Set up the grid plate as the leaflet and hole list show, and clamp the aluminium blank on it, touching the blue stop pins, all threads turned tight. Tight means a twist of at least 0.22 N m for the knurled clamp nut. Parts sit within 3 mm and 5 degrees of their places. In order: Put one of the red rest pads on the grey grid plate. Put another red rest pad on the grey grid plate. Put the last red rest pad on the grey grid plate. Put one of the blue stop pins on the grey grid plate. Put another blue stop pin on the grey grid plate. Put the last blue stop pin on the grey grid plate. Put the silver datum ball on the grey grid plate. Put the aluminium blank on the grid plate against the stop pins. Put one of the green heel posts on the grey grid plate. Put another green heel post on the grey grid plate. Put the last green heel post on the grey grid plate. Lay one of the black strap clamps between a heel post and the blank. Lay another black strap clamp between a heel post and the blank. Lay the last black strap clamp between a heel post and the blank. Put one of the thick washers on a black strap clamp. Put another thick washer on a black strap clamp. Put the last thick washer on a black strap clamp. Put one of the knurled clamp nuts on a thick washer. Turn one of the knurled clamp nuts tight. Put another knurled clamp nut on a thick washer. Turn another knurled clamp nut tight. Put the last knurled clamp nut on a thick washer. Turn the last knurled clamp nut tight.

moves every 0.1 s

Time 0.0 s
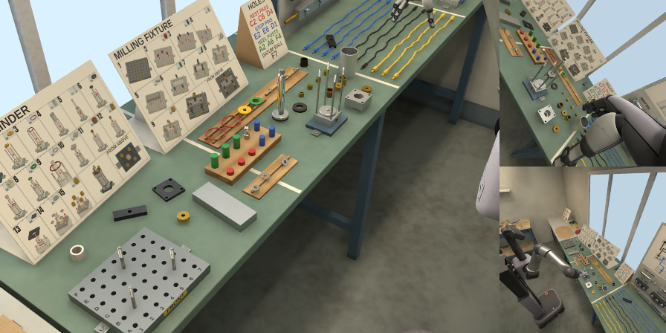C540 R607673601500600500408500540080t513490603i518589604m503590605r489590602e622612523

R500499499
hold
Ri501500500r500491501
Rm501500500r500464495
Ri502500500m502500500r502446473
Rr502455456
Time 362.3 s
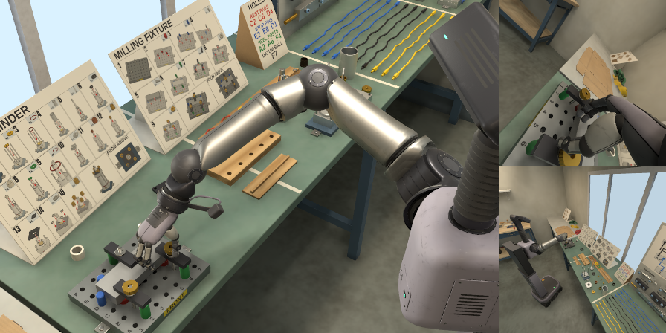C540 R453720437501600500424501435040t522511605i520564605m505564605r492534555e532651485

R490500514t495509499
R497501517t493504500
R503501517t491499501e507507511
R509501515t489493502
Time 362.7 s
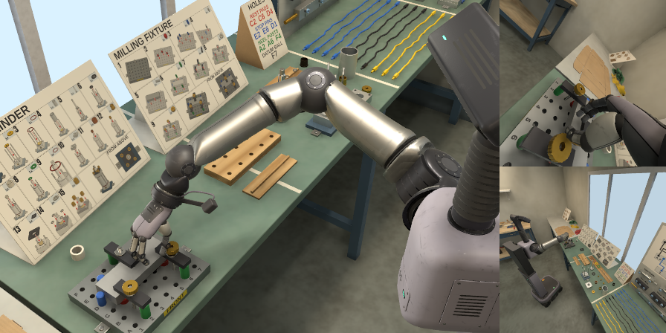C540 R451720441500600500424500435022t519529602i520564605m505564605r492534555e533653487

R514502511t487489502
R518502505t489484502
R519502499t494480502
R517501491t500480502
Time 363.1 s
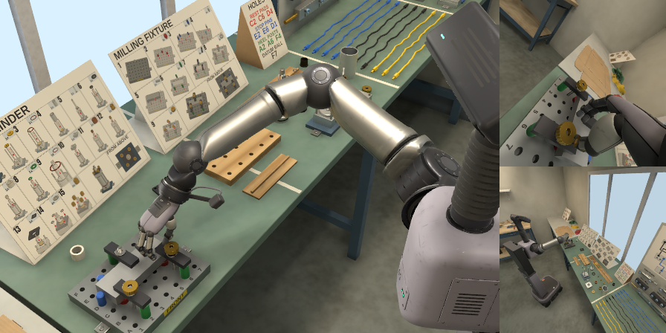C540 R455720444500600500424500435030t503521603i520564605m505564605r492534555e535652490

R512500486t504484501
R504500483t507491501
R497500483t508497501
R491500487t508502501
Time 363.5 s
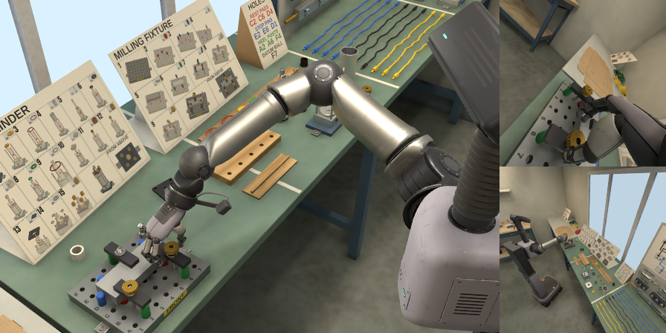C540 R457721440500600500424500435048t508503604i520564605m505564605r492534555e535650488

R488499490t507507501
R486499496t504511501
R485499502t501514500
R486499509t497517500
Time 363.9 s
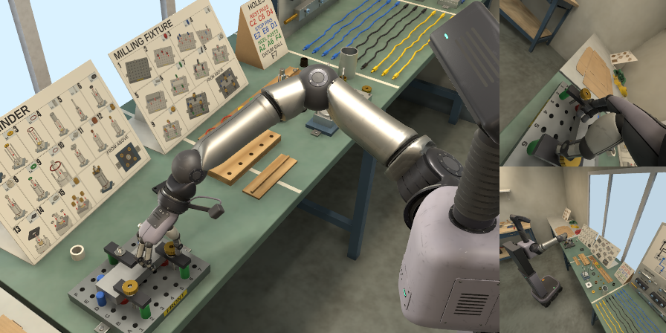C540 R454720437501600500424500435047t521505605i520564605m505564605r492534555e532651485

R489500514t495515499
R494500517t491515499
R498500518t487512499
R505501517t485505500
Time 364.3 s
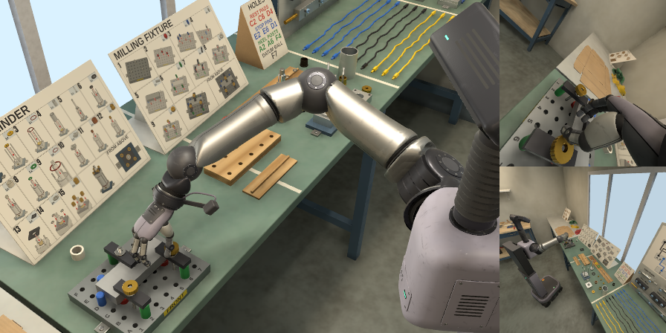C540 R451720440500600500424500435026t524525602i520564605m505564605r492534555e532653486

R512502513t486496501
R513502508t485490502
R510502505t487484503
Rt492479504
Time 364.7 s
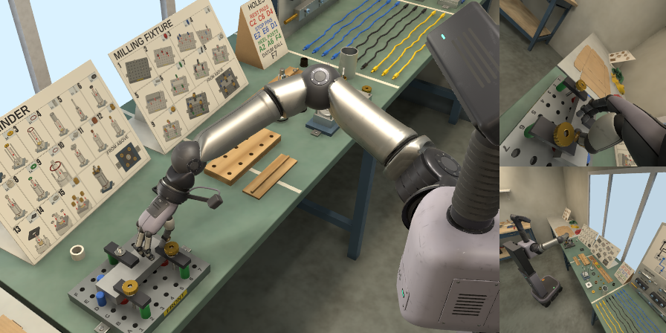C540 R454720444500600500424500435025t505526602i520564605m505564605r492534555e535652489

Rt497480503
Rt500484501
Rt507495501
R503499498t509502500
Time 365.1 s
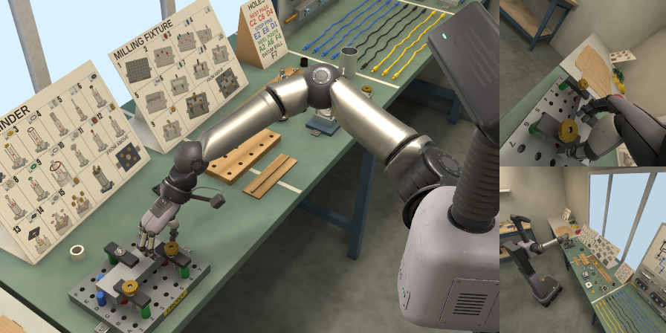C540 R454721444500600500424500435042t506509604i520564605m505564605r492534555e535652489

R508499495t508505500
R510499492t504505500
R510499487t504504500e502496500
R506499484t505505500
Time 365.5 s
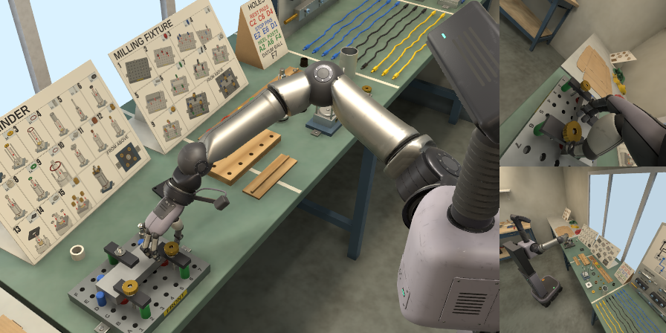C540 R457721443500600500424500435040t508511604i520564605m505564605r492534555e536651490

R501499481t506506500
R494499483t507508500
R488499486t505510500
R485499492t502511499
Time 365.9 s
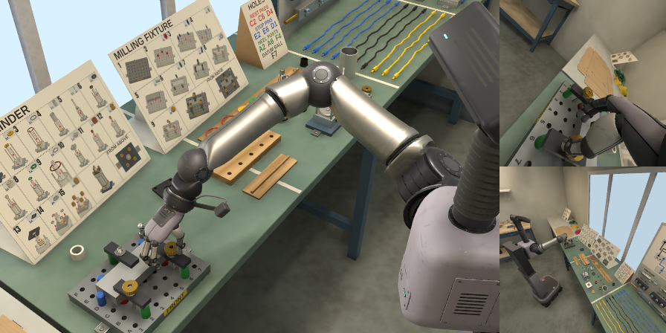C540 R456721438501600500424501435040t517511605i520564605m505564605r492534555e533650487

R484499499t499511499
R486499506t496508499
R489500512t494505499
R494500515t492501500
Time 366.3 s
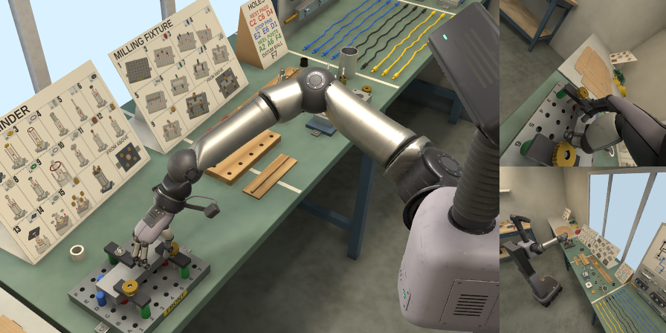C540 R452721438500600500424500435028t519523603i520564605m505564605r492534555e531652485

R500501517t492497500
R506501515t493493501
R512501512t494489501
R516501506t496486502
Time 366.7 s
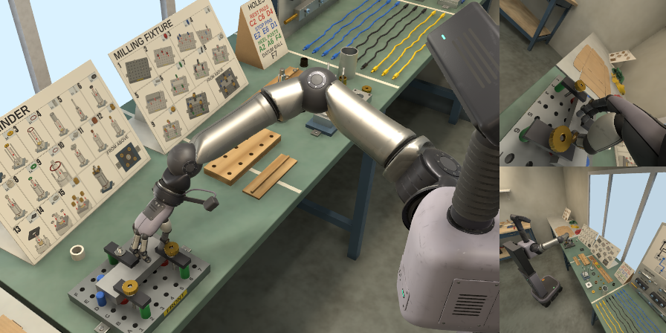C540 R452721443500600500424500435025t509527602i520564605m505564605r492534555e533653488

R518501500t500484502
R517500493t503485502
R513499487t506490501
R507499484t508495501
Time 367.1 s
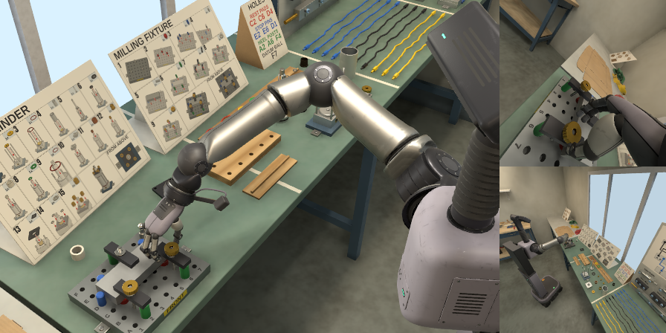C540 R457721443500600500424500435042t507509604i520564605m505564605r492534555e536651490

R500499483t507500501
R494500485t506503500
R489500488t504506500
R487500494t501508500
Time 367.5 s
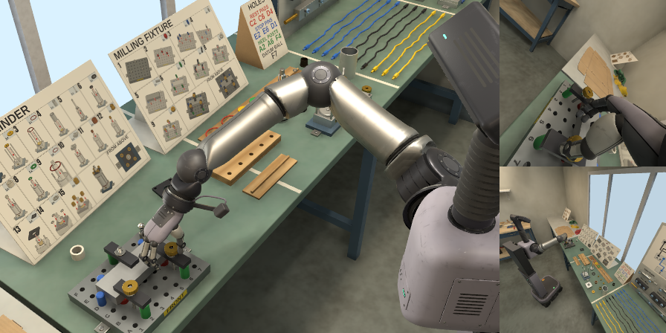C540 R456721438500600500424500435046t516505605i520564605m505564605r492534555e533650487

R485499499t499510500
R485499506t496512500
R487500512t494511499
R492500516t490509499e503510507
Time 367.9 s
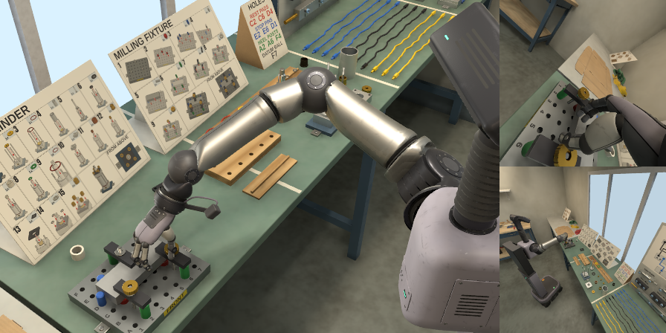C540 R452721438500600500424500435034t523517604i520564605m505564605r492534555e531652485

R499501519t488503499
R507502517t489497500
R512502514t489492501
R516502511t491487502
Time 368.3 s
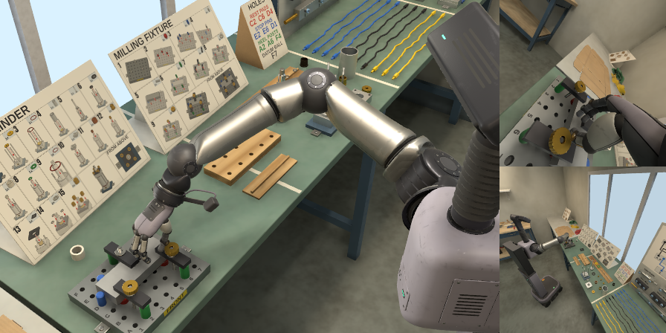C540 R452720442500600500424500435021t512530601i520564605m505564605r492534555e533654488

R516502512t494483503
R518503510t498478503
R520503505t500474504
R516500497t504484501
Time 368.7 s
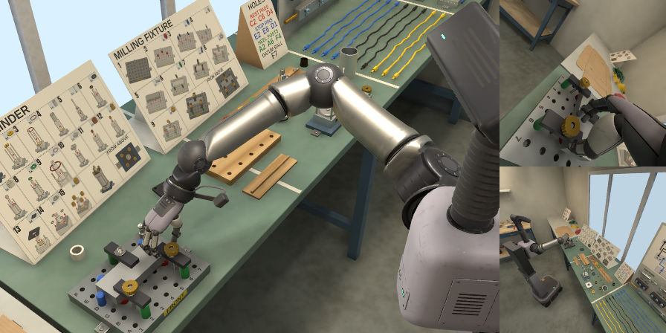C540 R457721446500600500424500435038t506513604i520564605m505564605r492534555e537653492

Rt505500501
Rt506506500
Rt504507500
Rt502505500
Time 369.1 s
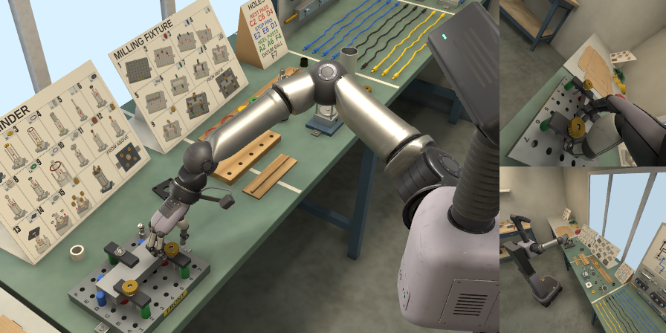C540 R459721445500600500424500435038t512513605i520564605m505564605r492534555e538652492

hold
hold
R501499499
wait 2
Rt500508500i500492500m500492500
Rt500512500i500488500m500488500
